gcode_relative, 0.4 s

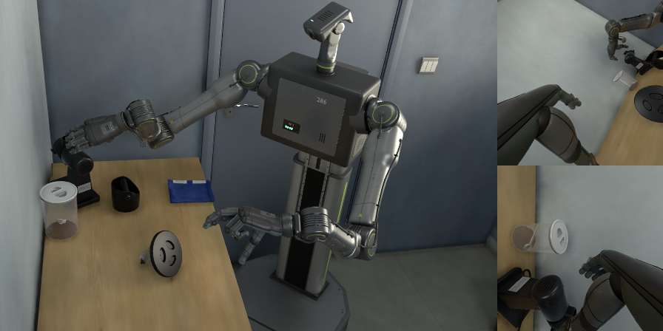R 607 -597 264, -13 -74 -66, 97 -22 5, 101, tips 18 -4 148, 25 115 149, 5 115 149, -15 116 145, -33 116 126. L 776 83 302, 49 -48 -73, -11 79 -60, 114, tips 18 13 147, 28 -122 149, 8 -125 149, -12 -48 79, -26 -46 71. Camera 1806 666 1300, -75 -39 -53, -52 85 10

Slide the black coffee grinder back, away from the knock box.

T1 G91 G1 X0.7 Y3.8 Z4.6 A0.0 B0.0 C0.0 S101.5
T2 G91 G1 X0.0 Y0.1 Z0.0
